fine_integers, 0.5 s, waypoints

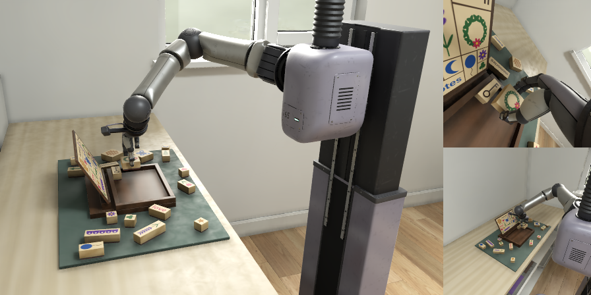R 439 -339 79, 0 0 -100, -10 -100 0, 47, tips 12 8 105, 20 69 106, 5 68 106, -8 35 49. Base. Camera 702 812 580, -41 -84 -37, -90 43 3
43916,-33894,7879,-31379,1502,25,4739,1245,826,10479,1983,6852,10563,545,6797,10551,-818,3518,4874,0,0,0

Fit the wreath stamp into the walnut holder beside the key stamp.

43770,-33939,6937,-31389,1394,30,3280,1253,1548,10456,1974,6676,10470,535,6394,10504,-818,3471,4906,-25,-7,-1
